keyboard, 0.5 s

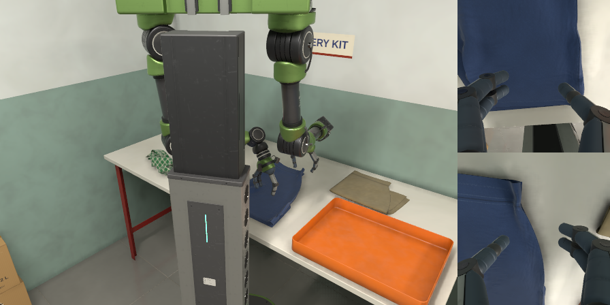R 353 817 1533, 0 100 0, 89 0 -46, 71, tips 0 -45 145, 12 44 147, -12 44 147. L 145 814 1332, 1 100 -1, 62 -1 -79, 72, tips 0 45 146, 12 -44 147, -12 -44 147. Base. Camera 1704, -1 43 90, 100 2 0

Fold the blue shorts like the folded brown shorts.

R> a24 r3 s39 q14 L> a28 r1 w78 e14
